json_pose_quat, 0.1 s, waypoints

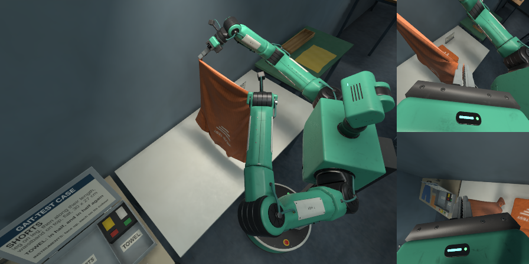R 736 -317 1542, 67 35 -65, -8 -84 -54, 3. L 399 -89 1549, -5 -76 -64, -100 -1 8, 4. Base. Camera 465 604 2240, 18 -54 -82, -96 -27 -4
{"right": {"position": [0.736, -0.317, 1.542], "rotation": [0.247, -0.898, 0.135, -0.337], "gripper": 0.003}, "left": {"position": [0.399, -0.089, 1.549], "rotation": [0.322, 0.656, -0.626, 0.272], "gripper": 0.004}, "base": [0.000, 0.000, 0.000]}

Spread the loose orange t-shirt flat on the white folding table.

{"right": {"position": [0.736, -0.318, 1.542], "rotation": [0.247, -0.899, 0.132, -0.336], "gripper": 0.006}, "left": {"rotation": [0.319, 0.654, -0.630, 0.273], "gripper": 0.000}}
